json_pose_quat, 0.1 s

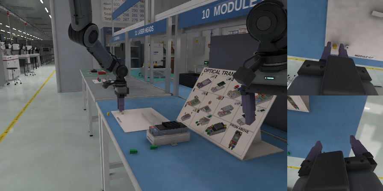R 258 -260 195, 26 -3 -97, 3 -100 4, 94. L 372 570 27, 0 0 -100, -31 -95 0, 28. Base. Camera -209 -427 341, 58 78 -21, 80 -60 0
{"right": {"position": [0.258, -0.260, 0.195], "rotation": [0.019, 0.991, 0.020, 0.130], "gripper": 0.094}, "left": {"position": [0.372, 0.570, 0.027], "rotation": [0.000, 0.988, -0.156, -0.002], "gripper": 0.028}, "base": [0.000, 0.000, 0.000]}

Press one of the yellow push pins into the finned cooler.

{"left": {"position": [0.372, 0.569, 0.027], "gripper": 0.000}}
